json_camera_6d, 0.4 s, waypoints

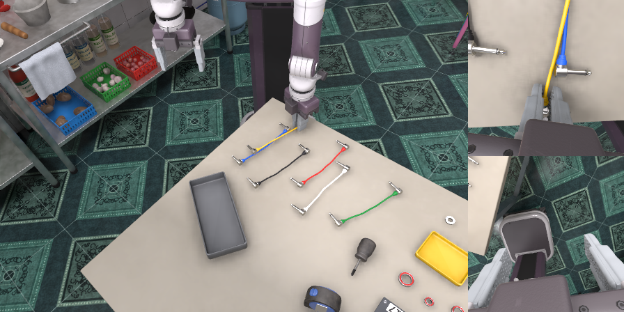R -138 -246 978, 9 60 79, -98 -6 17, 94. L 196 -96 1084, 9 60 79, -54 -64 55, 12. Camera 832, -9 -60 -79
{"right": {"position": [-0.138, -0.246, 0.978], "rotation": [-0.151, 0.795, -0.587, -0.984, -0.064, 0.167], "gripper": 0.094}, "left": {"position": [0.196, -0.096, 1.084], "rotation": [-0.834, 0.483, -0.267, -0.543, -0.636, 0.548], "gripper": 0.012}}

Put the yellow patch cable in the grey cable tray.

{"right": {"position": [-0.138, -0.246, 0.978], "rotation": [-0.151, 0.795, -0.588, -0.984, -0.065, 0.166], "gripper": 0.094}, "left": {"position": [0.092, -0.119, 0.979], "rotation": [-0.647, 0.576, -0.500, -0.762, -0.454, 0.462], "gripper": 0.000}}
